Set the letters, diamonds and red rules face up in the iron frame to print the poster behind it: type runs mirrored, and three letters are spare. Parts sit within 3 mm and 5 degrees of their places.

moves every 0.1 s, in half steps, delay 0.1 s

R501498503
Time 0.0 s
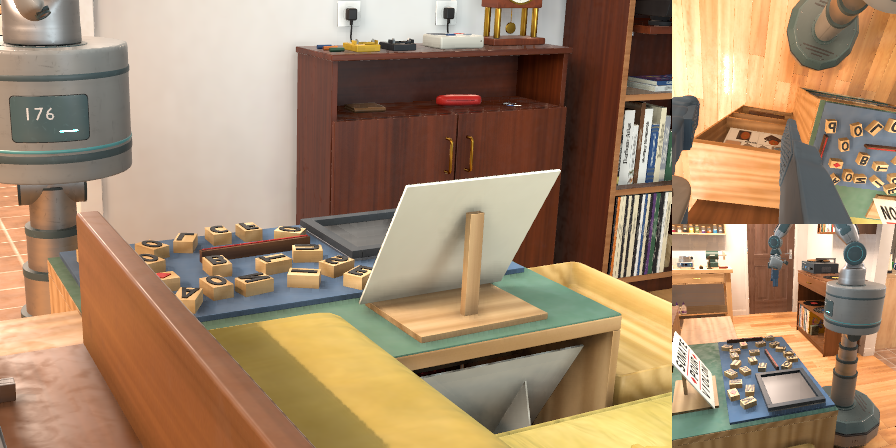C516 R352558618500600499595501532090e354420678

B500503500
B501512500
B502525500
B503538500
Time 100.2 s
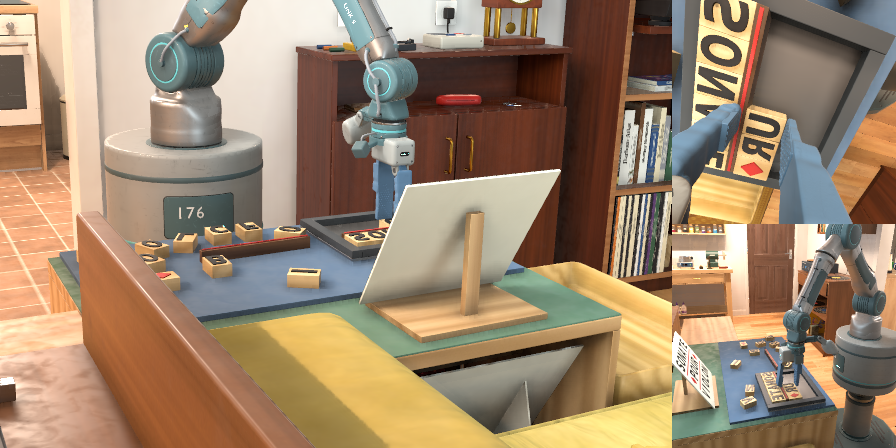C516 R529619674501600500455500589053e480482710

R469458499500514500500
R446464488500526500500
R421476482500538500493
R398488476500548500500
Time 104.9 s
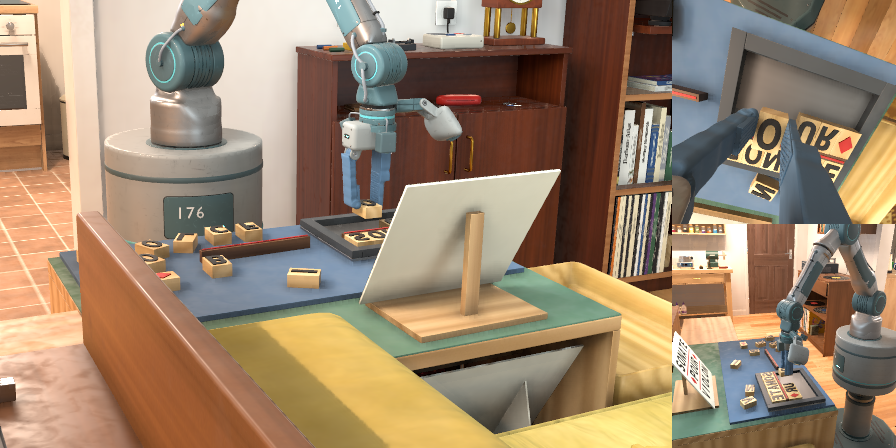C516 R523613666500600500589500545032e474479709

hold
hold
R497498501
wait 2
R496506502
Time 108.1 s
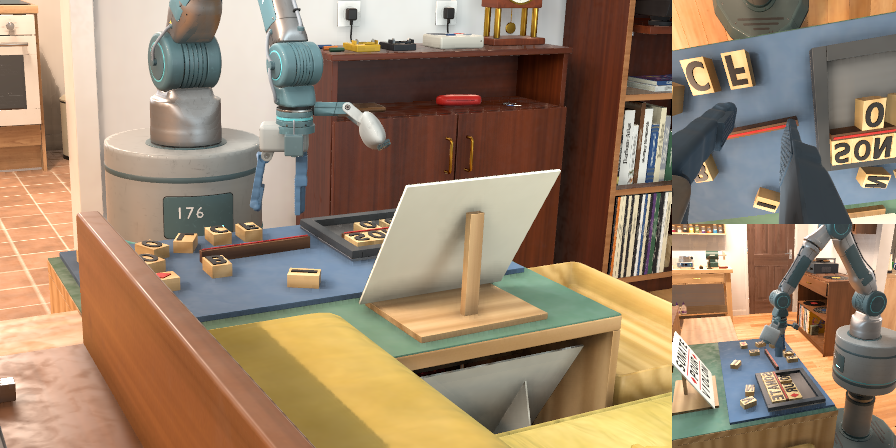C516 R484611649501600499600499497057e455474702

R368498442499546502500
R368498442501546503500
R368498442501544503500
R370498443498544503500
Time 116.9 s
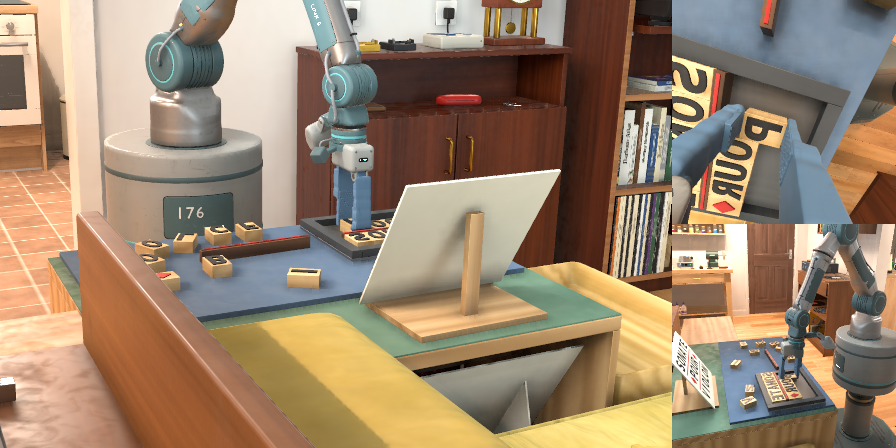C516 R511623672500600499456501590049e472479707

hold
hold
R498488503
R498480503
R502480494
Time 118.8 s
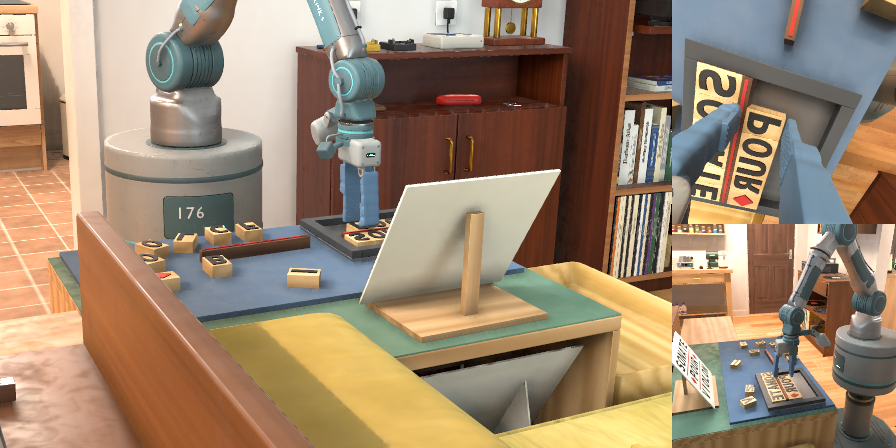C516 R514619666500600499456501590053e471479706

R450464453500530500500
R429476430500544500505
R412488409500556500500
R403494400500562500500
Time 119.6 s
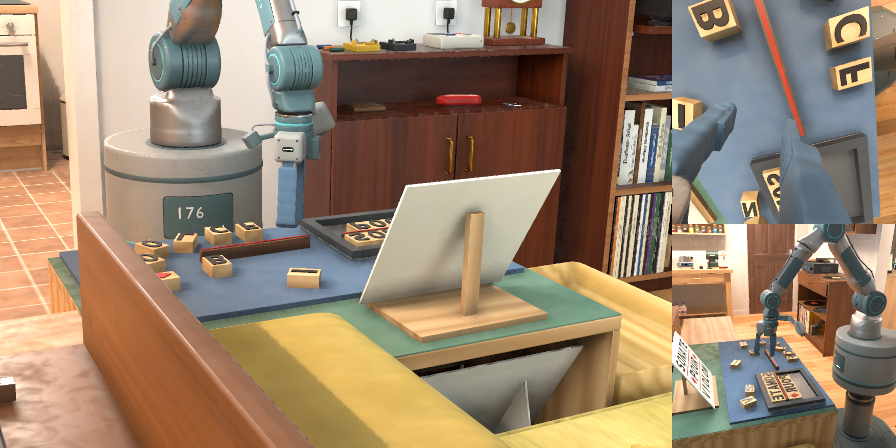C516 R485612638500600500517500599058e454478695

R397498394499564502500
R397500394497564501500
R399500398497562501500
R407504405498558503500
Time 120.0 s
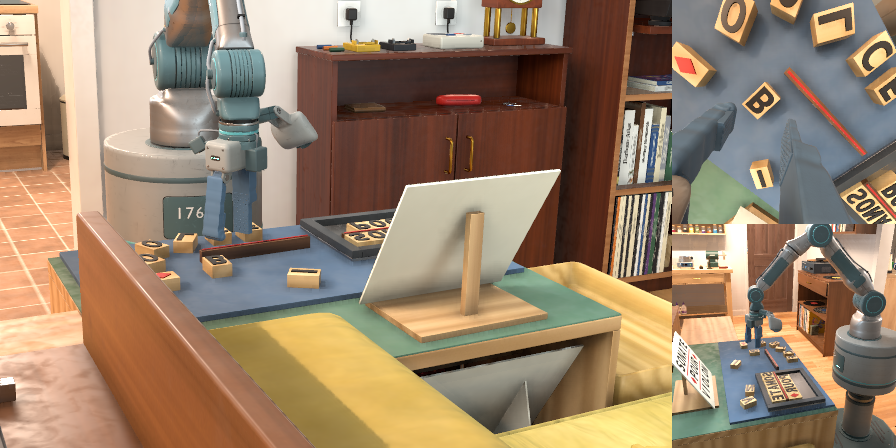C516 R464612616501600500558499581058e444483684

R421510420498550503500
R437516435499540502500
R457516455497526501500
R474514474497516501500
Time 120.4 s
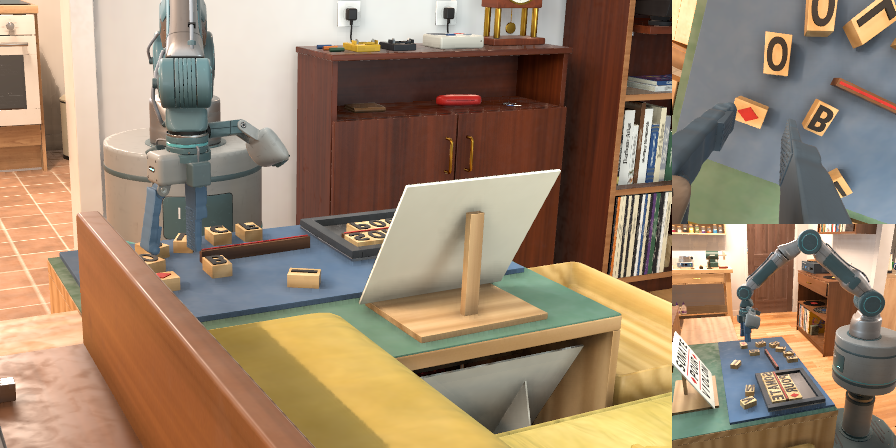C516 R447614600501600500583499555058e436491674

R490510489
R498506496499502502500
R500504500
hold
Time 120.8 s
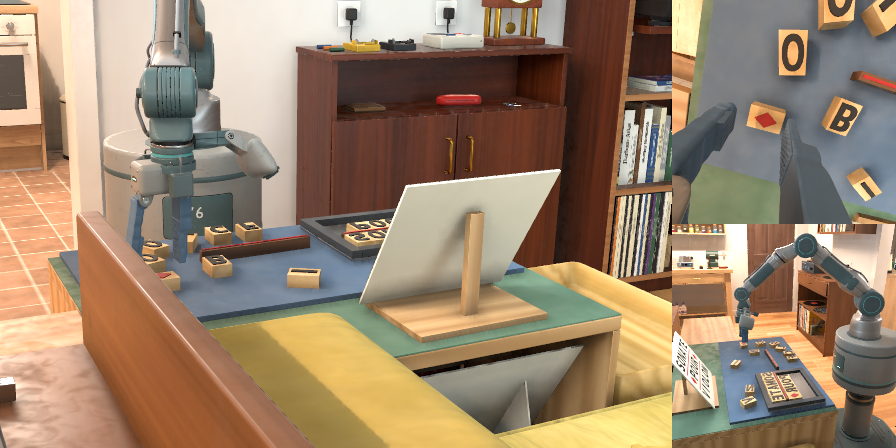C516 R444616596500600500587500549058e434495671

R501498503
hold
hold
hold
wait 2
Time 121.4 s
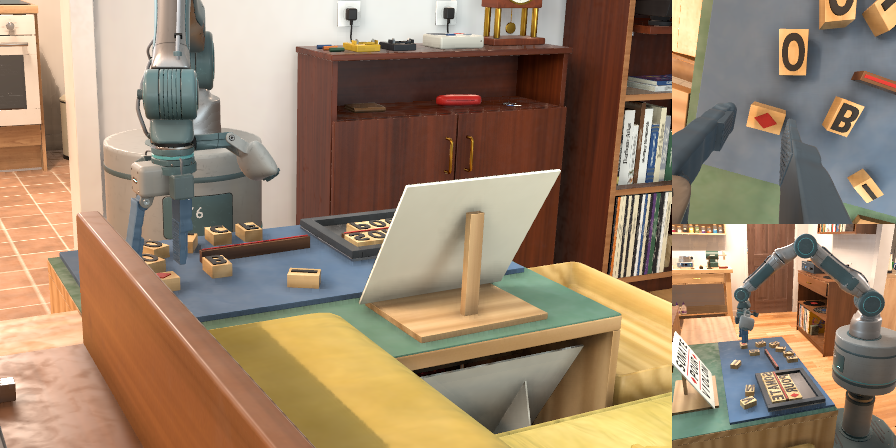C516 R444617596500600500587500549058e434495671

R502498504
hold
hold
R502496501
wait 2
R501510503
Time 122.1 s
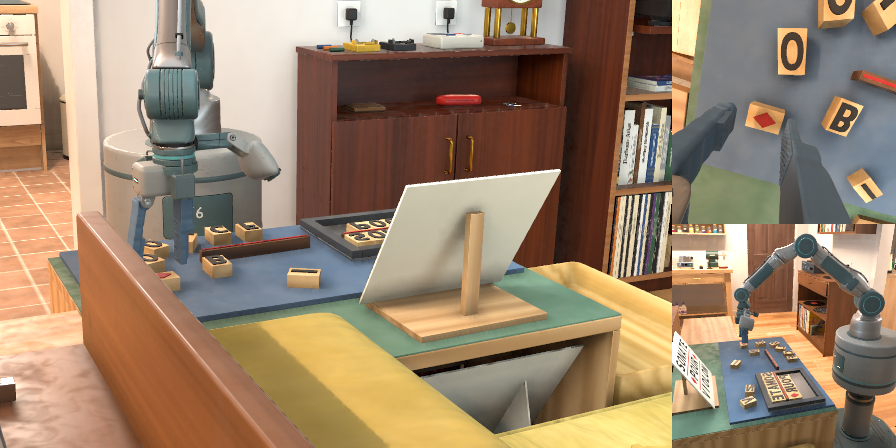C516 R444617596500600500587500549058e434495671

R501522503
R499530502
R498528499
R497522501
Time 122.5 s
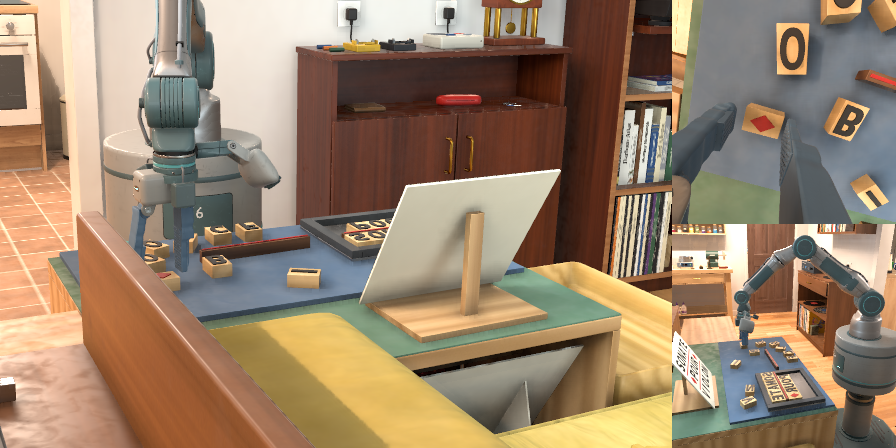C516 R444621596500600500587500549058e435497670

R499514502
hold
hold
hold
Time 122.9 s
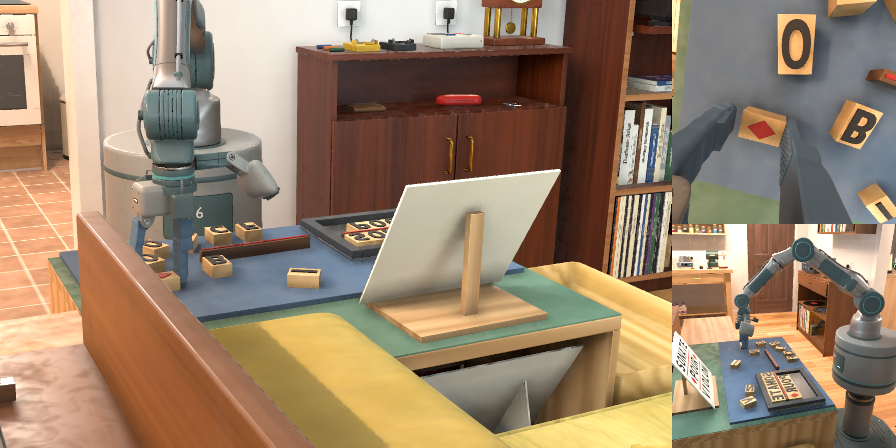C516 R444624596500600500587500549058e435499668

R501498503500500500483
hold
hold
hold
hold
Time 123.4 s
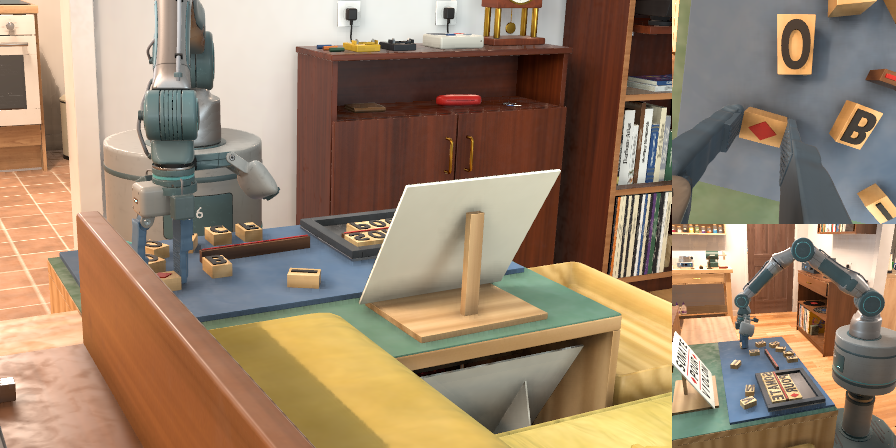C516 R444624596500600500587500549049e435499668

hold
R502492501
R502472501
R502448504
R508432513497494501500
R520432528500484500500
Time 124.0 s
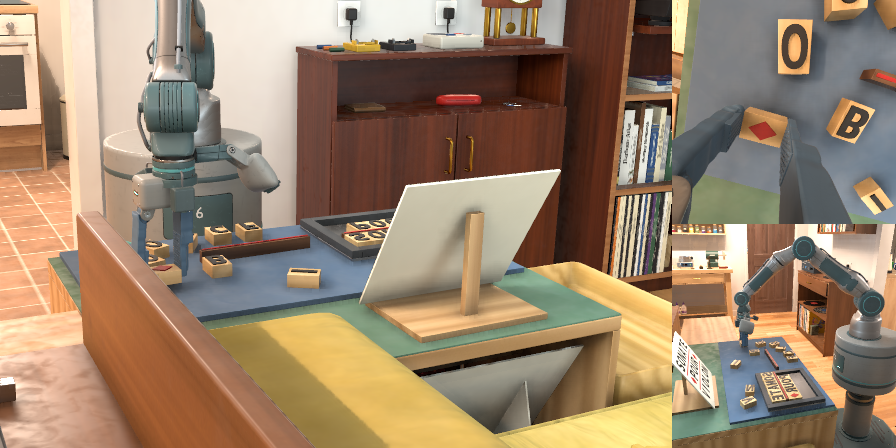C516 R444620596500600500587500549049e434496670

R541446551500470500500
R560464573502458501490
R577482594500446500500
R585490604500440500500
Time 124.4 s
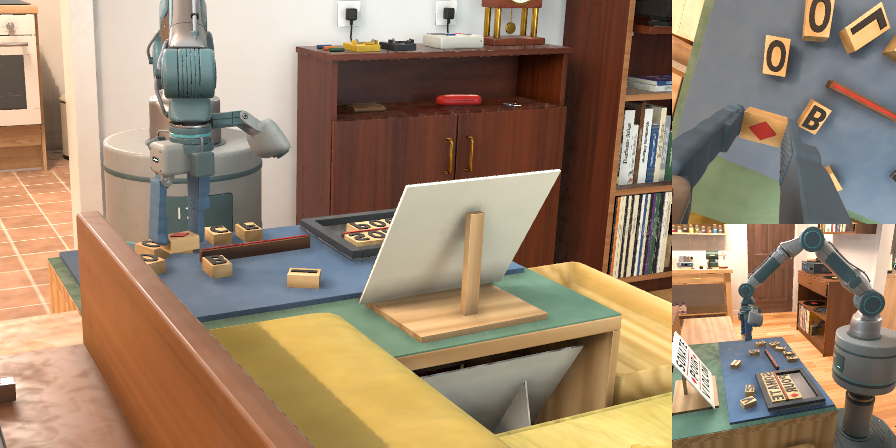C516 R451609605500600499576501565049e438486679

R586496609501436498500
R586496609503436499500
R586498609503436499500
R586498609503436499500
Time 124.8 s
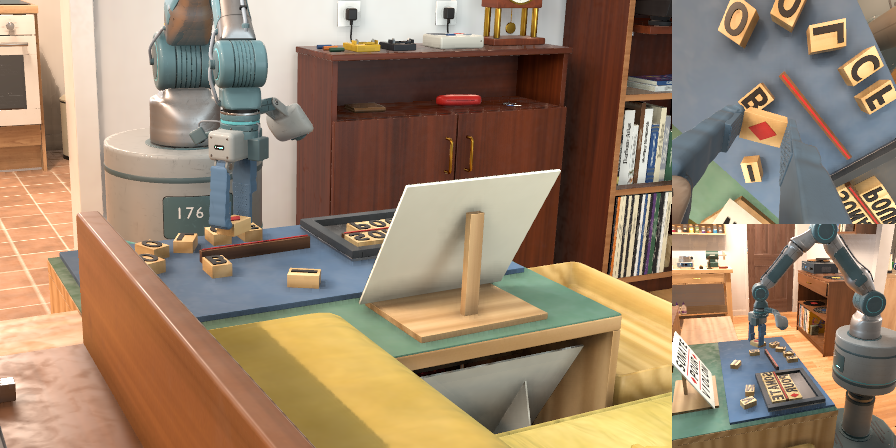C516 R469608625500600498542502591048e446478691

R586498609501436498500
R585498608501436498500
R584500605501438498500
R580502597503442499500
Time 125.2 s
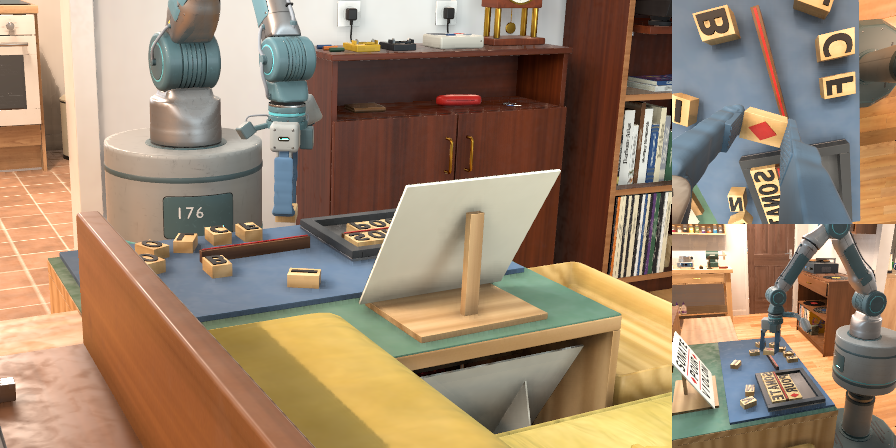C516 R486609647500600498498502600048e454473702

R567508584503450499500
R552514567501460498500
R535516545501474498500
R522516529501484498500
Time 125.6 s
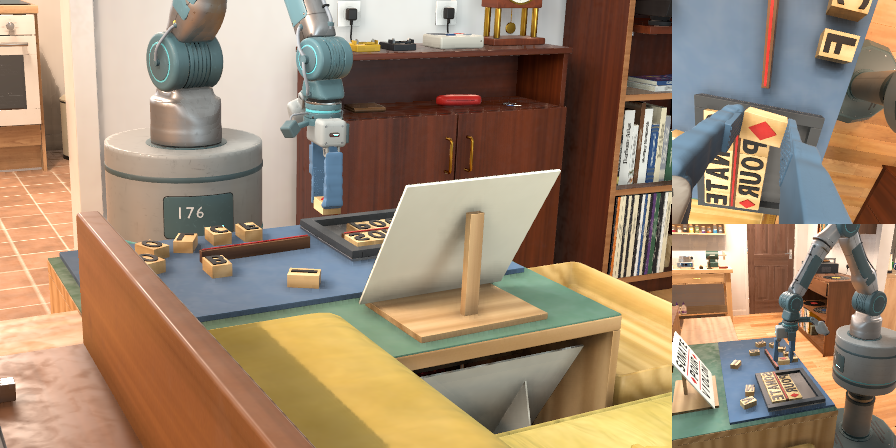C516 R501611666500600499460501592048e462472710

R510510514
R501506506
hold
R498500499
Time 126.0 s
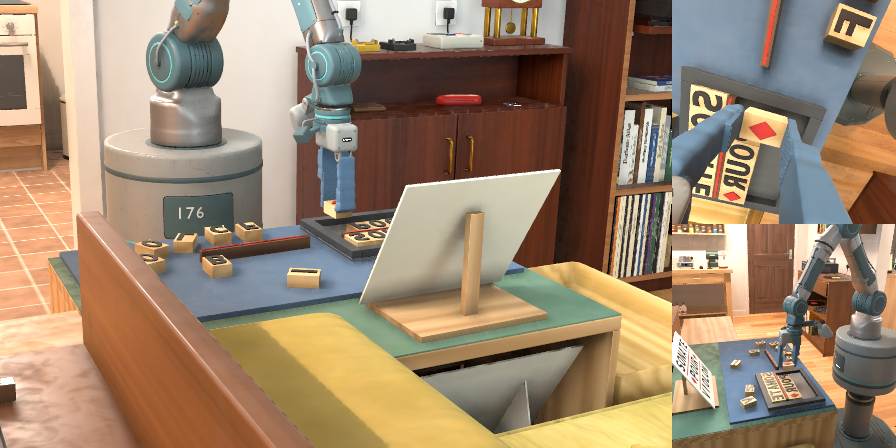C516 R504613668501600499456501590048e464473710

hold
hold
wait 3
R496498502
R494498501
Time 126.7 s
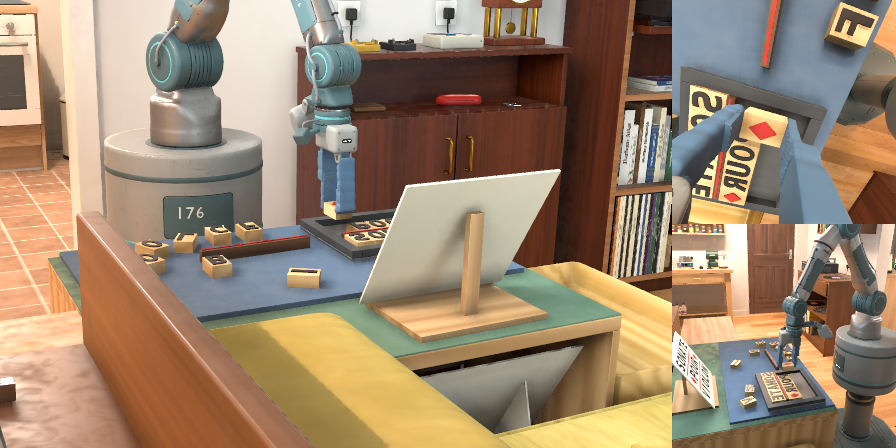C516 R504614668501600499456501590048e464473709

hold
hold
hold
R497508501500498500500
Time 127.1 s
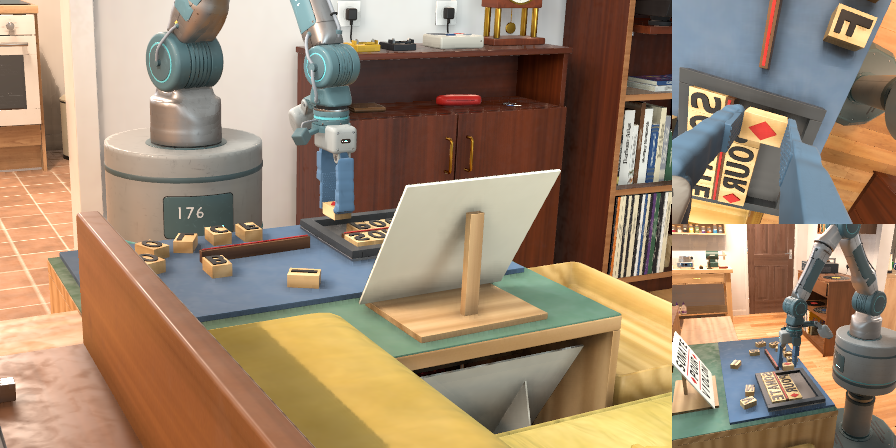C516 R503614668501600499456501590048e464473709

R497516501
R497520501
R499516502
R501510503
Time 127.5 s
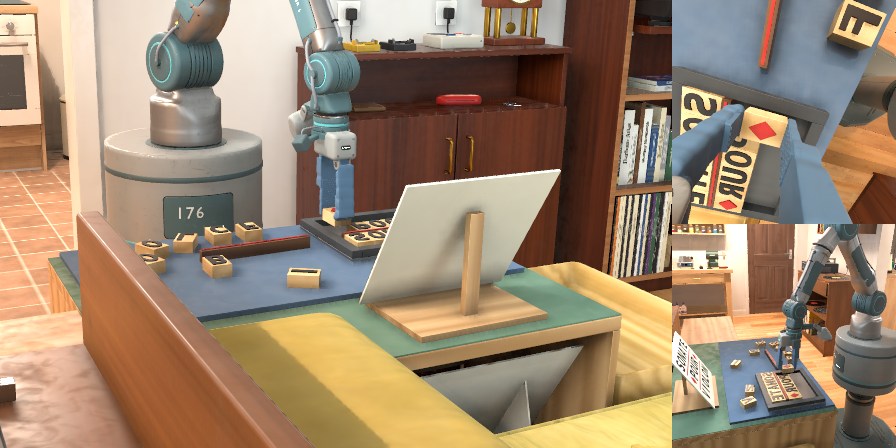C516 R503618668501600499455501590048e466475707

R505506503
R503506502
R501512503
R497516501
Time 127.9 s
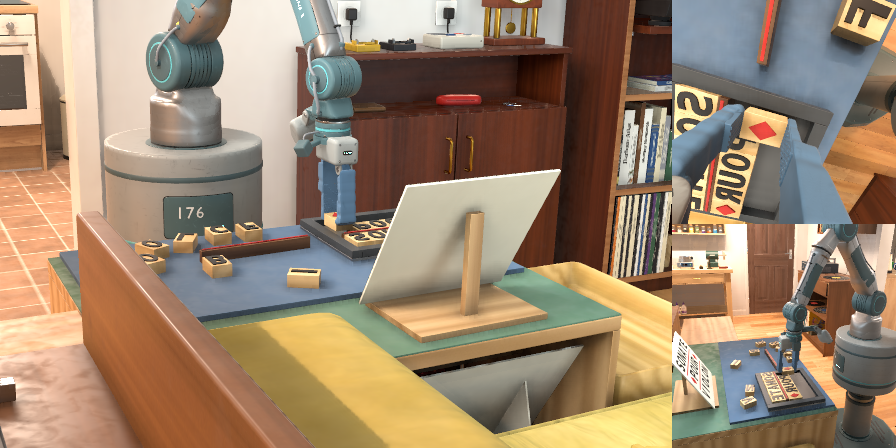C516 R504619668501600499455501590048e467476707

R497518501
R497512501
hold
hold
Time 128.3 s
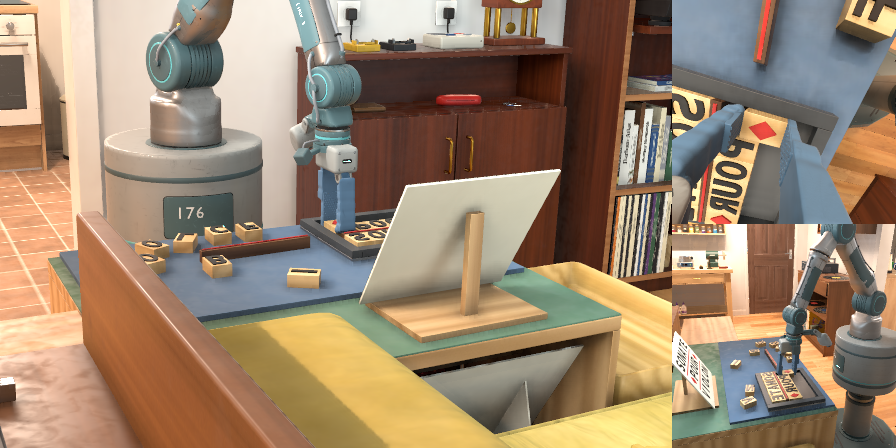C516 R504623668501600499455501590048e468478705

R499498502
hold
hold
R497498501
R497498501500500500510
R497498501500500500504
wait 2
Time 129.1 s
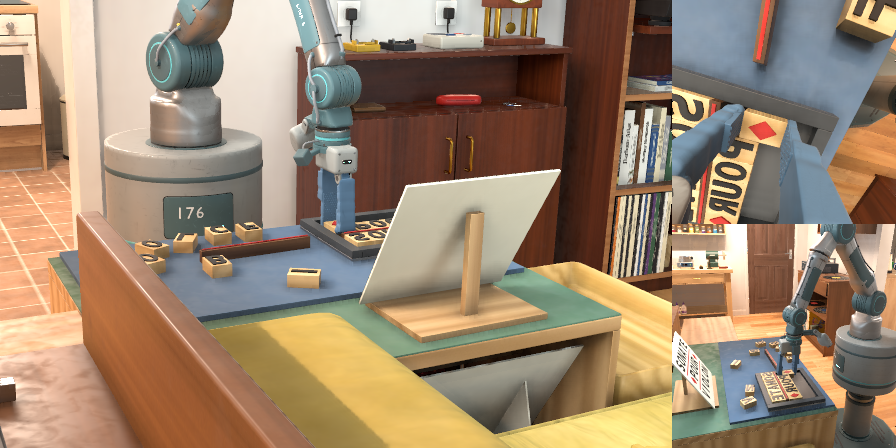C516 R504623668501600499455501590055e469478705

R498492503
R498482503
R498478499
R504486486
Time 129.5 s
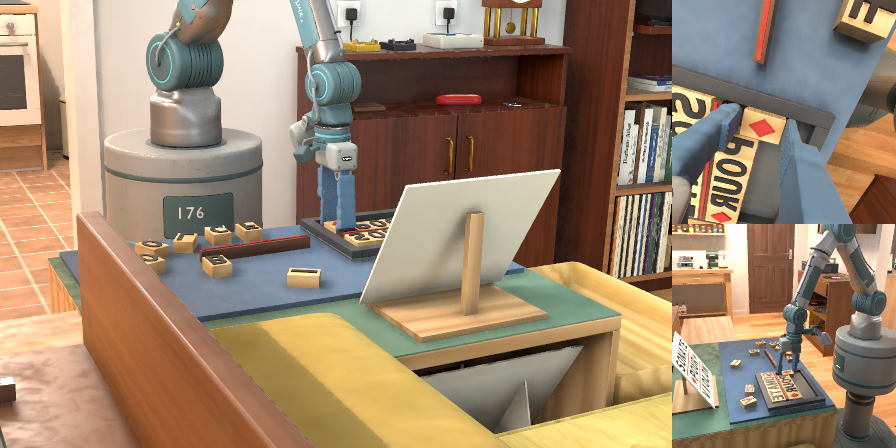C516 R504621668501600499455501590053e468477706

R511496476
R513500473
R511498476
R505498484
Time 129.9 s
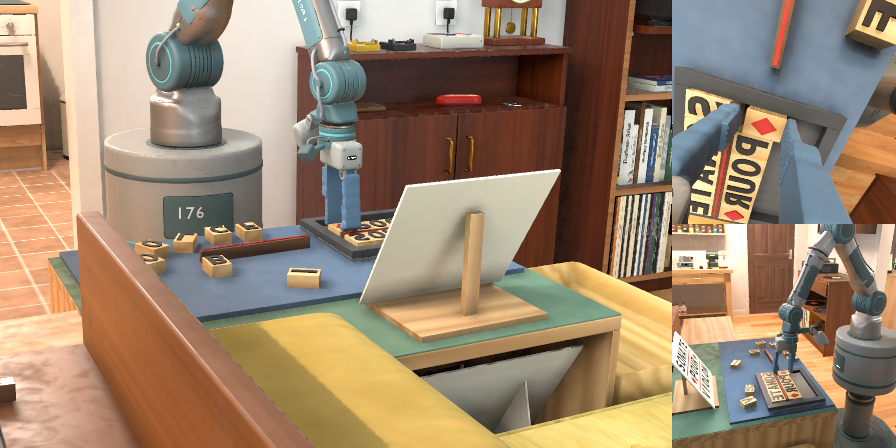C516 R506620664501600499455501590053e468478704

hold
hold
R498496499
hold
hold
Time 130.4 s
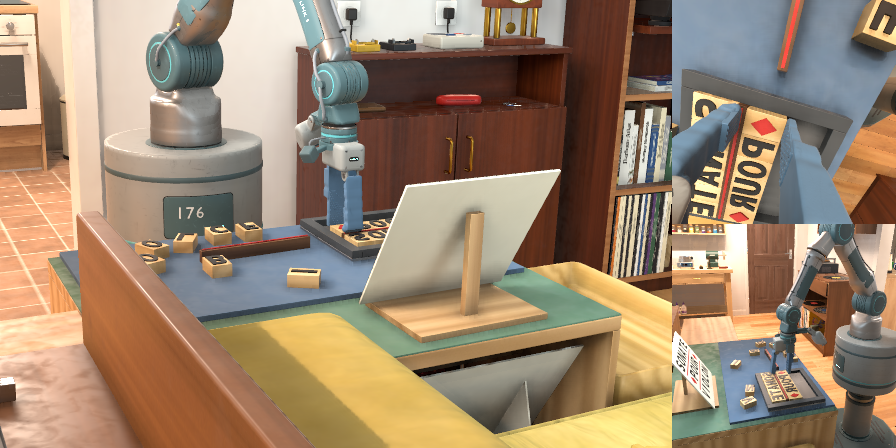C516 R507620662500600499455501590053e468479703

R497488505
R493478507
R481464500
R465458484
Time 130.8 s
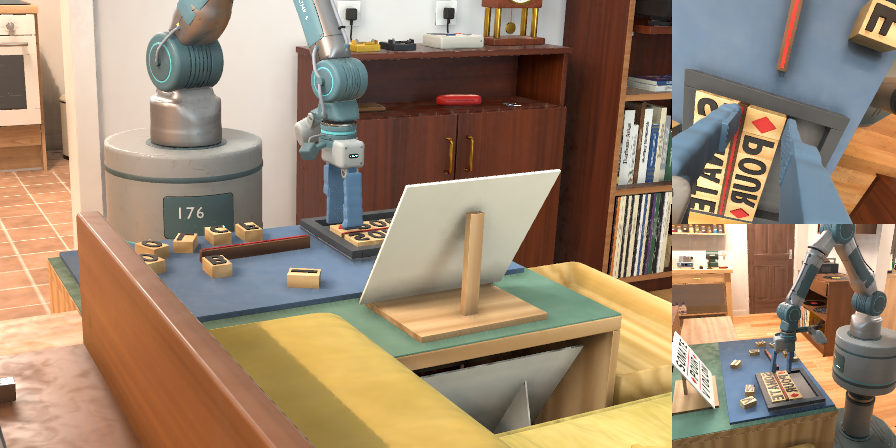C516 R506618663501600499455501590053e467477704

R438462459500498500500
R414476441500496500467
R392490427500496500500
R386500426500496500500
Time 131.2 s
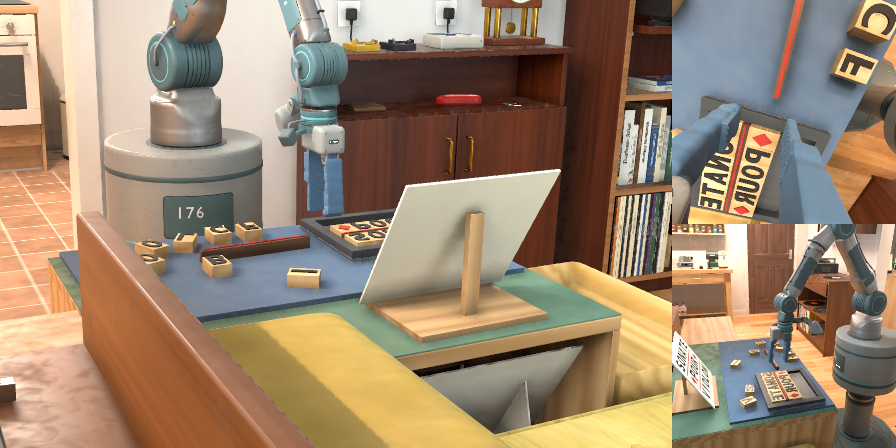C516 R493612654501600499454501589053e456474702

R398508433499496502500
R418514446499496502500
R445518464
R465516477
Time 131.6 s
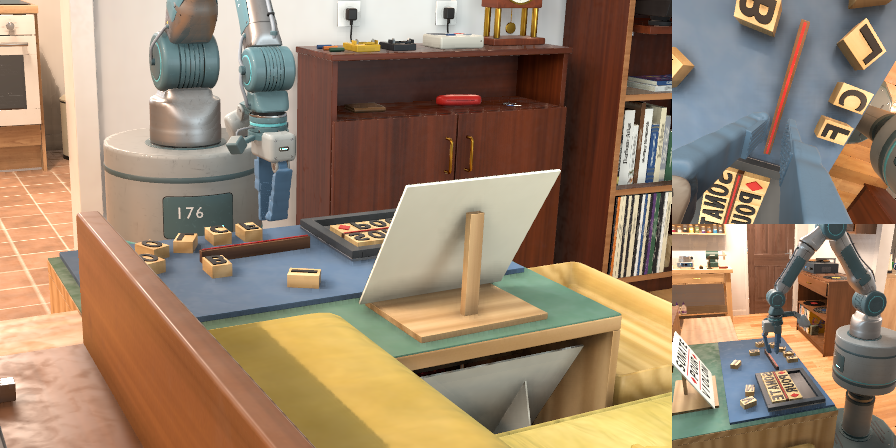C516 R475613642501600500452501587020e449475697

R483512489
R494506498
R499504502
hold
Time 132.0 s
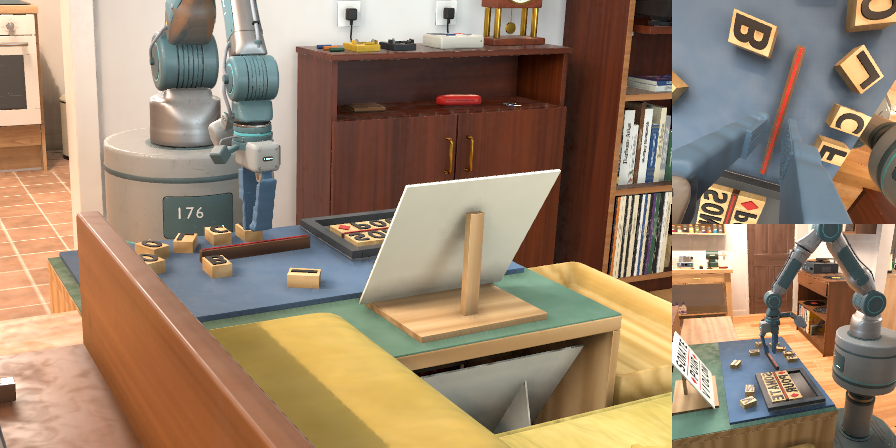C516 R470616639501600500451501587020e448477693

hold
hold
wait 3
R502498501
hold
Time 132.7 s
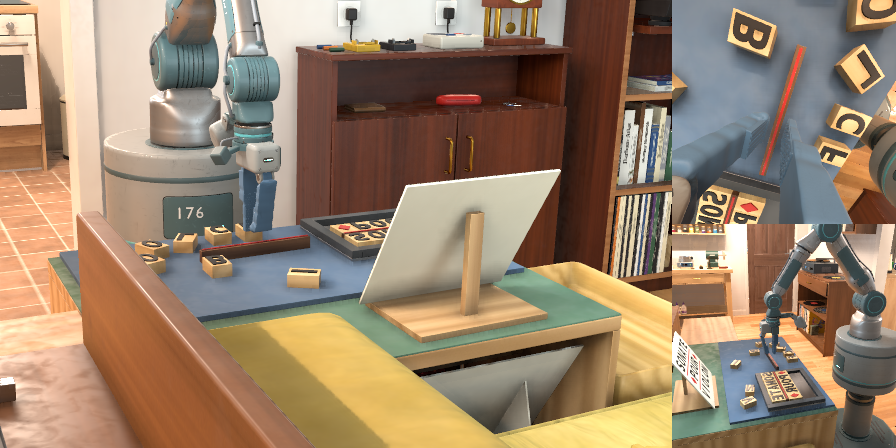C516 R471616639501600499451501587020e448477693

hold
hold
R498510503
R498522503
R499536502
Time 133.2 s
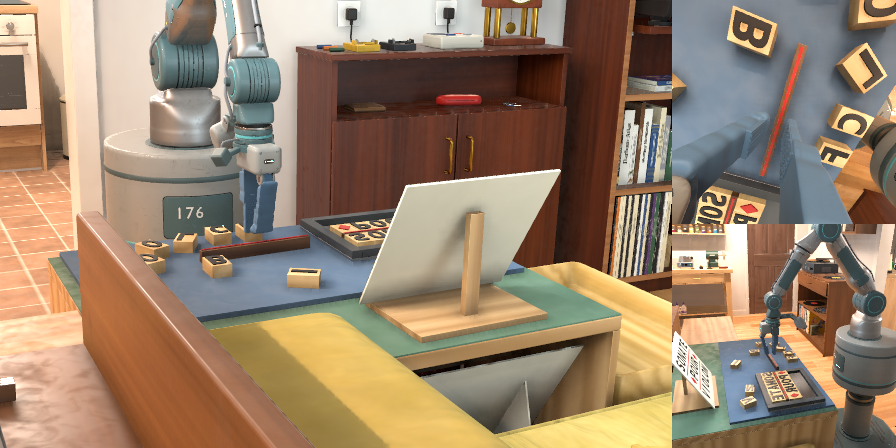C516 R471618639501600499451501587020e448477693

R500540500
R500532500
R500518500
hold
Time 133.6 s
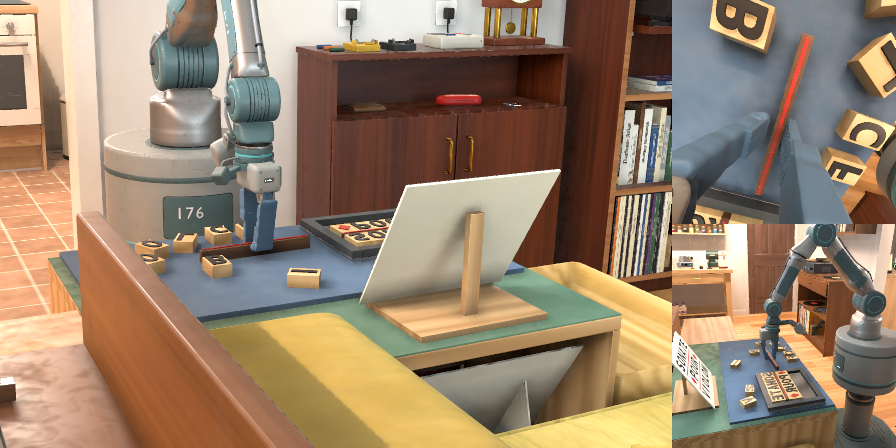C516 R471625639501600499451501587020e450481688

R499500502
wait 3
R499498502500500500487
hold
hold
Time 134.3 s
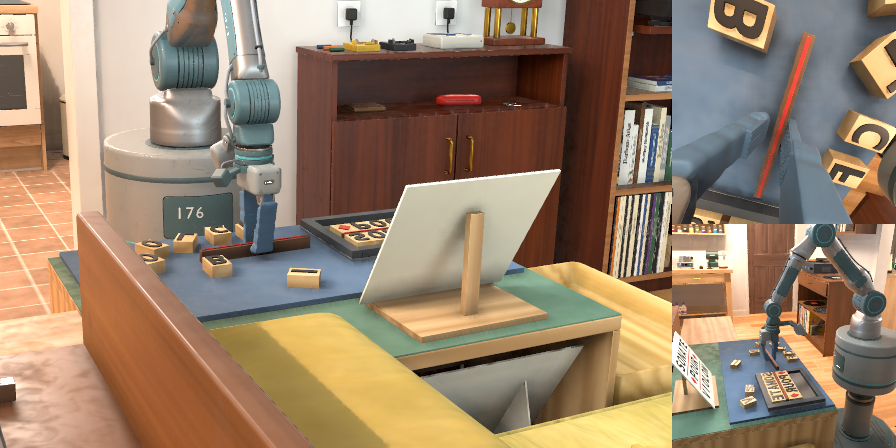C516 R471626639501600499451501587020e450482687

hold
hold
hold
R499482502
R500456500
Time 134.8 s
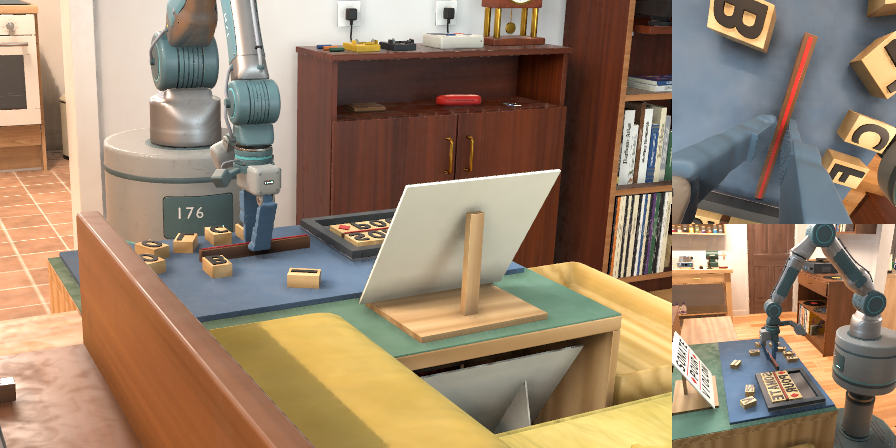C516 R471626639501600499451501587011e450482687

R506436506
R516430515
R537442531499500502500
R560458551501502503500
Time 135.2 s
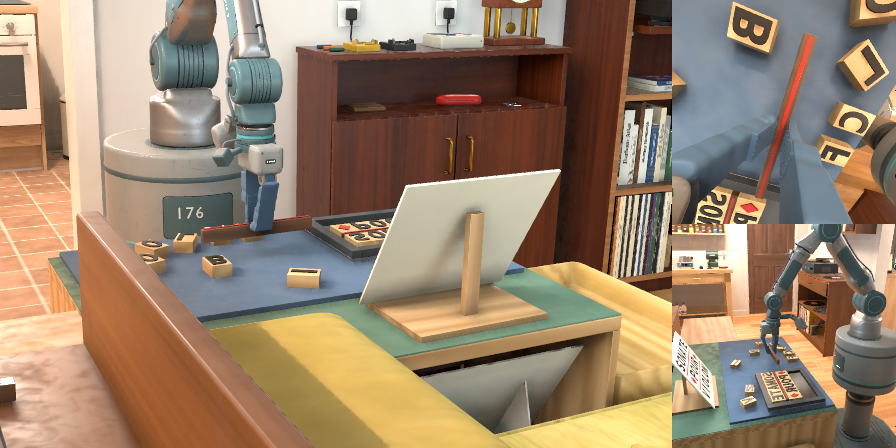C516 R472616640501600499451501587011e449476694

R581478570501502503500
R595490581499502502500
R602496588499502502500
R606498591
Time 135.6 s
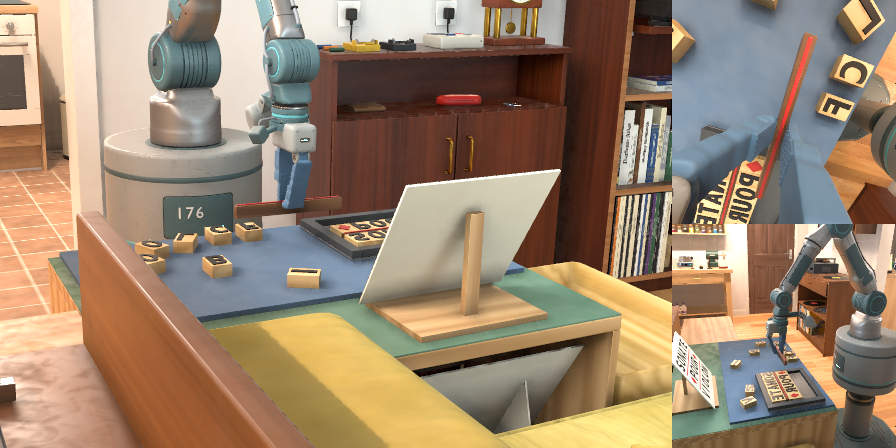C516 R487610652498600498453501588011e455472704

R604500590500502500500
R600502585500504500500
R587506576
R571512563
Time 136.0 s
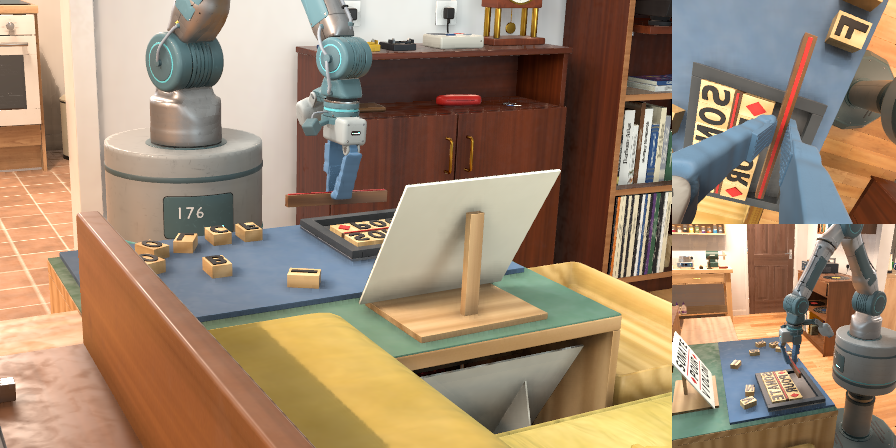C516 R508610670496600497455501589011e466473713

R553516547501500498500
R535516530
R518514516
R506508506501502498500
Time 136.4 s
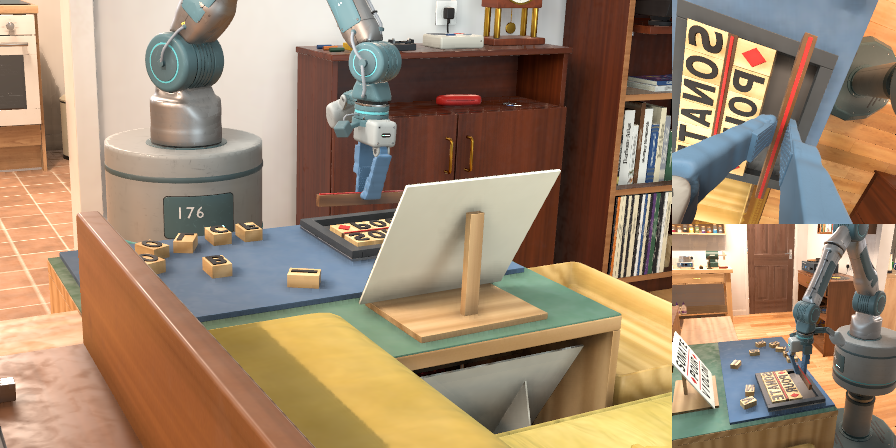C516 R520614680496600497455501589011e474475716

R499504502
hold
hold
R499498502
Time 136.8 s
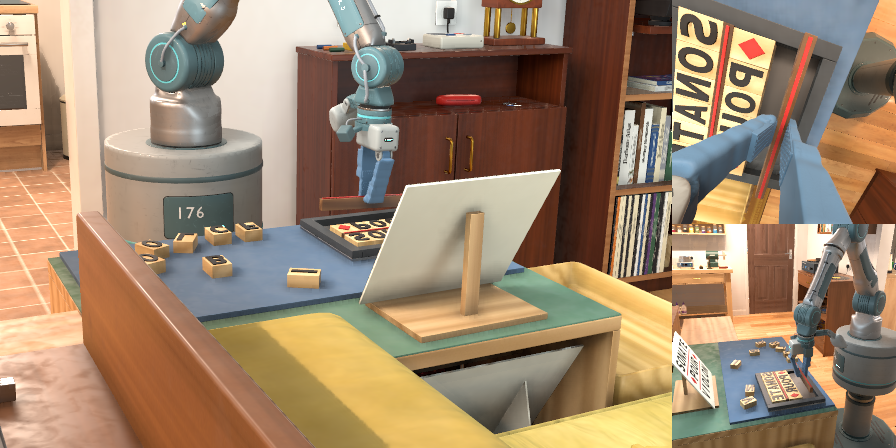C516 R521615681497600498456501590011e475476716

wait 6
R497496501
hold
hold
R497498501
hold
R497504501
R497514501
R497522501
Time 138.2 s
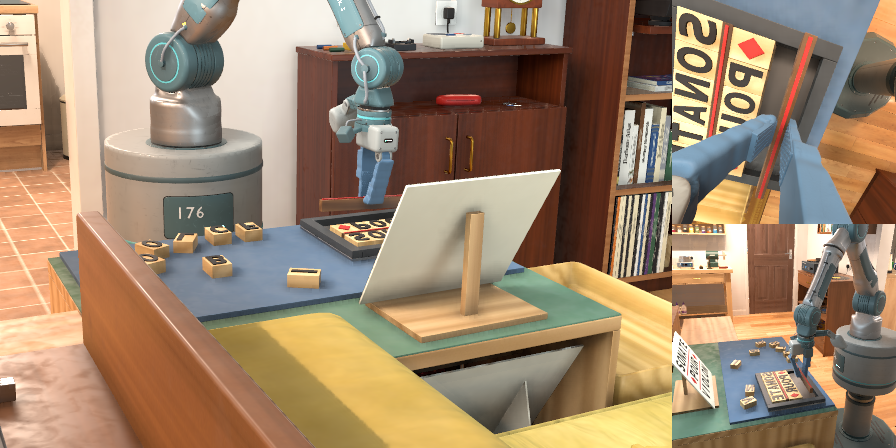C516 R521616681497600498456501590011e475476715

R497524501
R501518503
R504510505
R507504504
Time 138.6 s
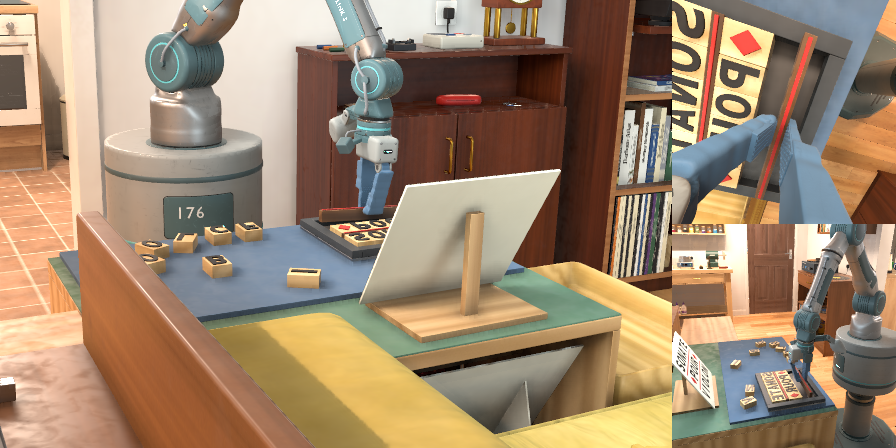C516 R521621681497600498456501590011e478479714

R502506501501500496500
R498510499502500494500
R497510501503500495500
R496508502502500497500
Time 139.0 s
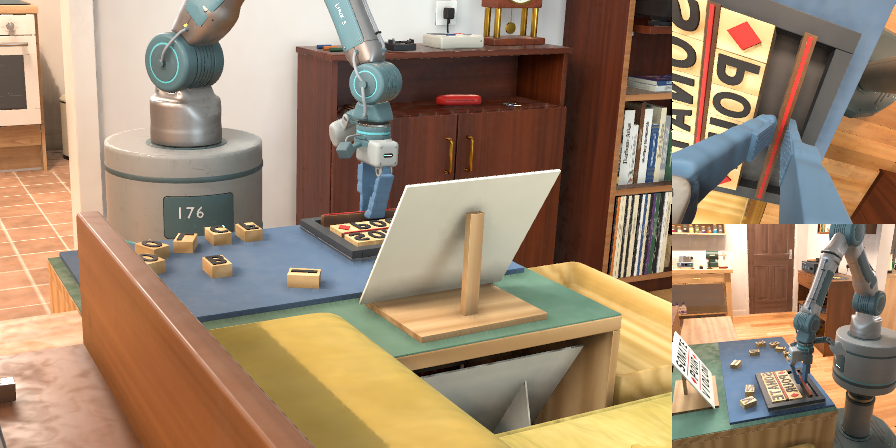C516 R522623681499600498456501590011e479480713

R496506502
hold
hold
hold
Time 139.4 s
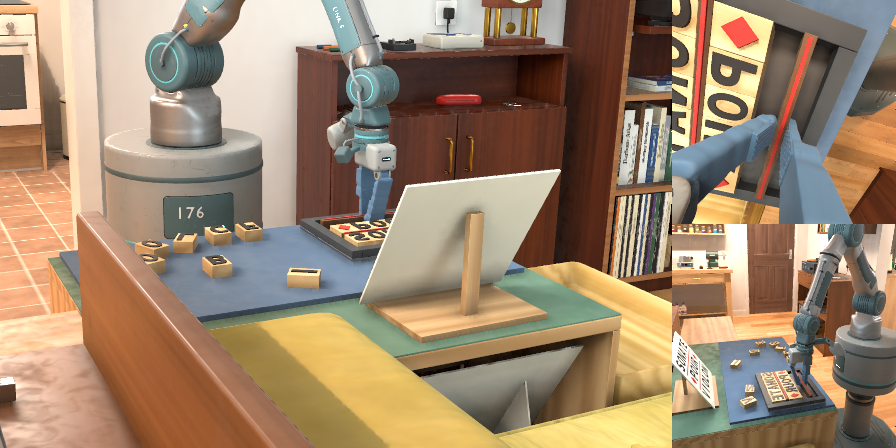C516 R522624681501600499456501590011e479481712

R497498501500500500510
R497498501500500500505
hold
hold
hold
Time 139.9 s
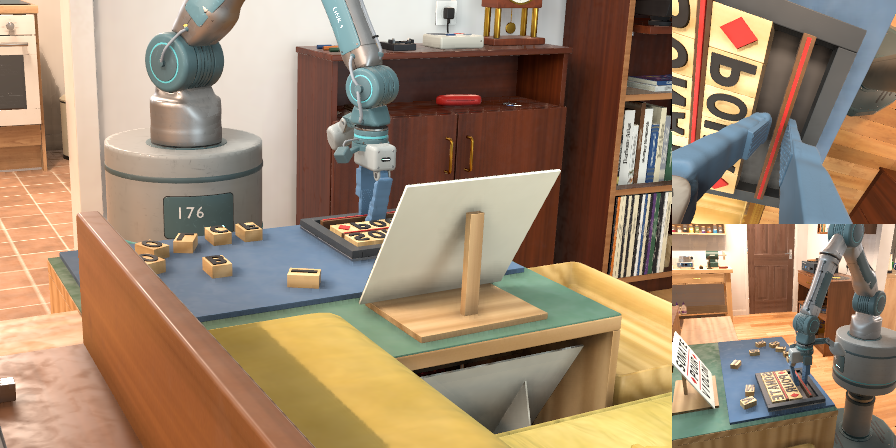C516 R522624681501600499456501590016e479481712

hold
R499490502
R498476503
R498470503
R498476503
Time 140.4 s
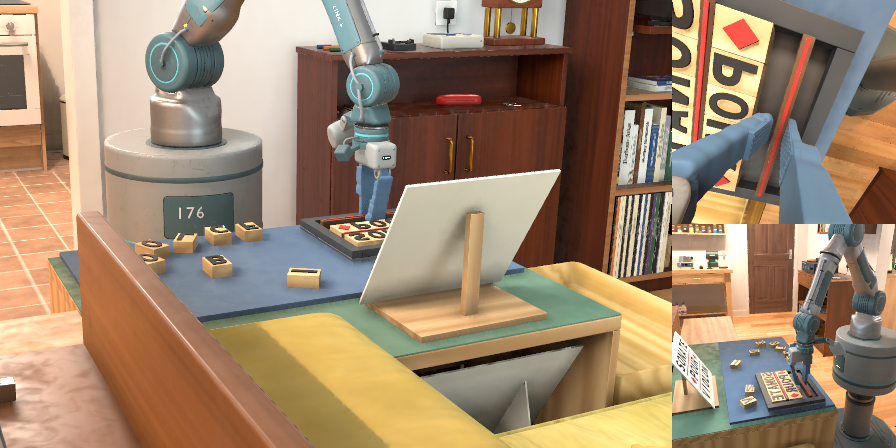C516 R522623681500600499456501590016e478480712

R499488502500500500540
R497494501500500500540
R497496501500500500540
R497496501500500500540
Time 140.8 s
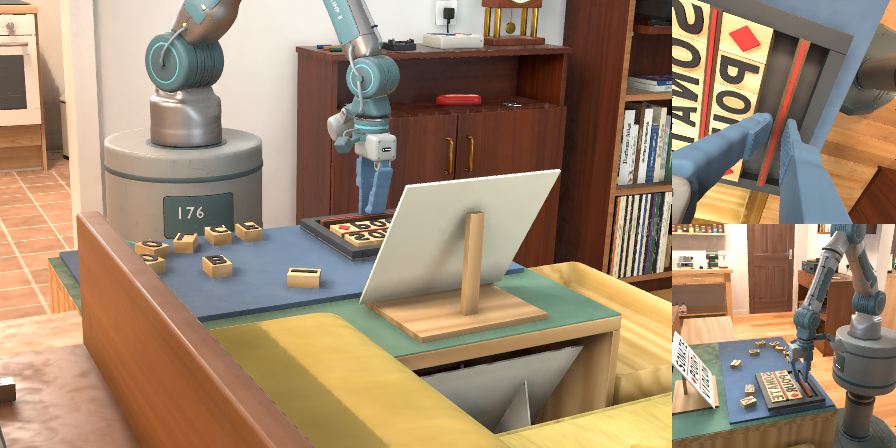C516 R522620681500600499456501590022e476478714

R499498502500500500540
R499498502500500500532
hold
hold
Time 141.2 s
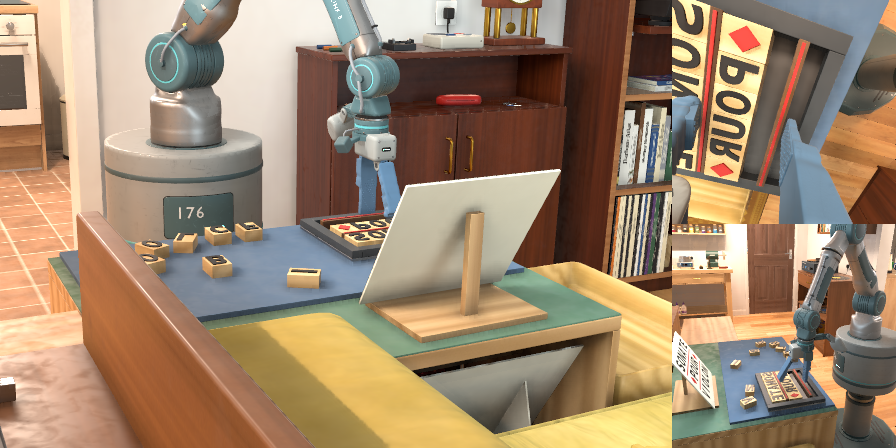C516 R522620681500600499456501590090e476478714

R497504501
R497516501
R502520494
R507512483
